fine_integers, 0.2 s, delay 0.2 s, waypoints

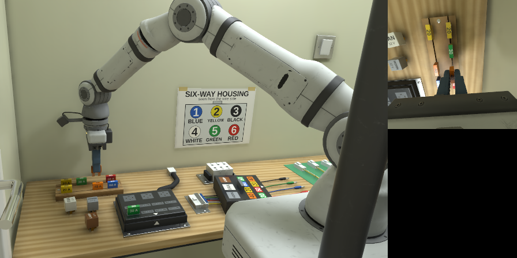R 583 412 69, 0 0 -100, 100 0 0, 9. Base. Camera -357 488 488, 89 -35 -30, -35 -93 7
58318,41167,6908,22182,22244,-38,869,0,0,0

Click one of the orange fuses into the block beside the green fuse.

51499,38810,11734,22242,22144,-240,83,39,0,-4
